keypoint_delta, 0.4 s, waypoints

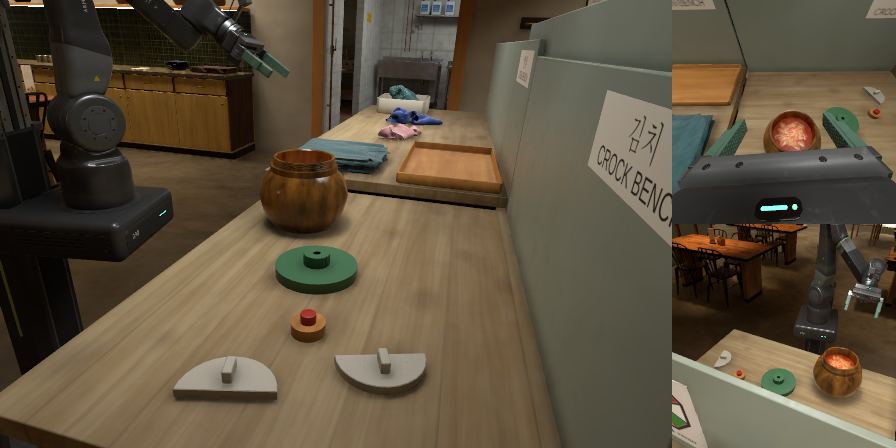R -141 70 1096, 81 55 -22, -22 -6 -97, 110. Camera 435, 1 39 92, 100 -4 0

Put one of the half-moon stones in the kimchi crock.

R521558386465512370460511513
